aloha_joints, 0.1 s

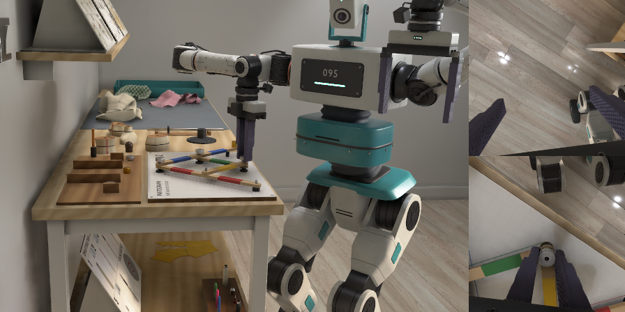R joints 97 50 -91 134 -84 90 -80, 314 -169 59, 0 0 -100, 26 96 0, 24. L joints -33 125 54 89 119 -105 27, 426 370 273, 0 0 -100, 0 -100 0, 128. Torso joints 217. Base. Camera 1542 821 452, -74 -62 -24, -65 76 3
[-0.572, 2.178, 0.950, 1.546, 2.083, -1.831, 0.478, 1.00, 1.688, 0.871, -1.589, 2.344, -1.471, 1.569, -1.404, 0.19, 0.217, 0.000, 0.000, 0.000]

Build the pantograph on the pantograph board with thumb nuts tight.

[-0.572, 2.178, 0.950, 1.546, 2.083, -1.831, 0.478, 1.00, 1.688, 0.871, -1.589, 2.343, -1.470, 1.569, -1.307, 0.00, 0.217, 0.000, 0.000, 0.000]
